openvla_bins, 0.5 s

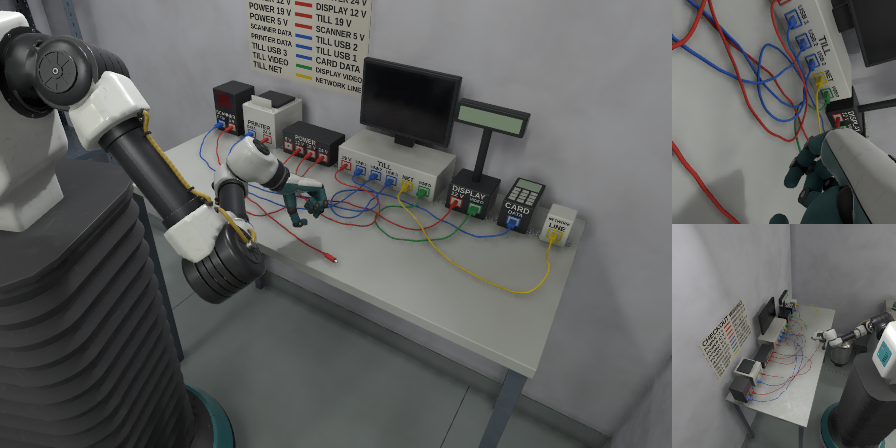R -54 -3 1073, 33 90 28, 65 -43 63, 14, tips 17 27 107, 18 67 108, 6 44 74, -10 40 66, -22 39 60. Base. Camera 695, 3 -81 -59

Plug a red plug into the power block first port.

128 128 128 128 128 128 37 128 128 128 128 128 128 128 128 128 128 128 128 128 128 128 107 115 114
